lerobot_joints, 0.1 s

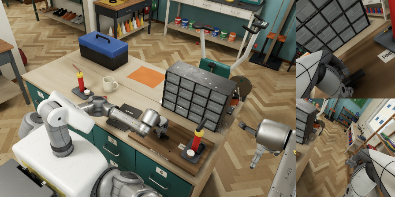R joints 51 125 -42 95 -72 65 -161, 463 -580 363, 0 0 -100, 93 -36 0, 104, tips 9 -10 133, 25 112 135, 7 113 135, -11 113 131. L joints 67 16 -69 107 32 -101 90, 590 -110 58, 0 0 -100, -100 3 0, 29, tips 15 -28 135, 25 -73 136, 7 -73 136, -11 -43 72. Torso joints 709. Base. Camera -200 -466 1026, 67 39 -64, 54 -84 6
{"right_j1.pos": 50.5, "right_j2.pos": 125.1, "right_j3.pos": -41.5, "right_j4.pos": 95.2, "right_j5.pos": -71.8, "right_j6.pos": 65.4, "right_j7.pos": -160.9, "right_grip.pos": 100, "right_thumb_x.pos": 8.8, "right_thumb_y.pos": -10.0, "right_thumb_z.pos": 133.1, "right_index_x.pos": 24.9, "right_index_y.pos": 112.3, "right_index_z.pos": 134.9, "right_middle_x.pos": 6.5, "right_middle_y.pos": 112.7, "right_middle_z.pos": 135.3, "right_ring_x.pos": -11.4, "right_ring_y.pos": 113.1, "right_ring_z.pos": 131.3, "left_j1.pos": 67.5, "left_j2.pos": 16.4, "left_j3.pos": -68.9, "left_j4.pos": 107.1, "left_j5.pos": 31.9, "left_j6.pos": -101.2, "left_j7.pos": 90.2, "left_grip.pos": 28, "left_thumb_x.pos": 14.9, "left_thumb_y.pos": -28.4, "left_thumb_z.pos": 134.6, "left_index_x.pos": 25.3, "left_index_y.pos": -73.1, "left_index_z.pos": 135.7, "left_middle_x.pos": 6.6, "left_middle_y.pos": -73.4, "left_middle_z.pos": 135.5, "left_ring_x.pos": -10.9, "left_ring_y.pos": -43.4, "left_ring_z.pos": 71.7, "t1.pos": 708.6, "forward.pos": 0.0, "left.pos": 0.0, "turn_left.pos": 0.0}

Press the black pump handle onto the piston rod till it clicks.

{"right_j1.pos": 50.5, "right_j2.pos": 125.1, "right_j3.pos": -41.5, "right_j4.pos": 95.2, "right_j5.pos": -71.8, "right_j6.pos": 65.4, "right_j7.pos": -160.9, "right_grip.pos": 100, "right_thumb_x.pos": 8.8, "right_thumb_y.pos": -9.9, "right_thumb_z.pos": 133.1, "right_index_x.pos": 24.9, "right_index_y.pos": 112.2, "right_index_z.pos": 134.9, "right_middle_x.pos": 6.5, "right_middle_y.pos": 112.7, "right_middle_z.pos": 135.4, "right_ring_x.pos": -11.4, "right_ring_y.pos": 113.0, "right_ring_z.pos": 131.4, "left_j1.pos": 67.5, "left_j2.pos": 16.4, "left_j3.pos": -68.9, "left_j4.pos": 107.1, "left_j5.pos": 31.9, "left_j6.pos": -101.2, "left_j7.pos": 90.2, "left_grip.pos": 19, "left_thumb_x.pos": 15.9, "left_thumb_y.pos": -33.8, "left_thumb_z.pos": 134.5, "left_index_x.pos": 25.3, "left_index_y.pos": -67.6, "left_index_z.pos": 135.6, "left_middle_x.pos": 6.6, "left_middle_y.pos": -68.0, "left_middle_z.pos": 135.5, "left_ring_x.pos": -10.8, "left_ring_y.pos": -43.4, "left_ring_z.pos": 71.9, "t1.pos": 708.6, "forward.pos": 0.0, "left.pos": 0.0, "turn_left.pos": 0.0}
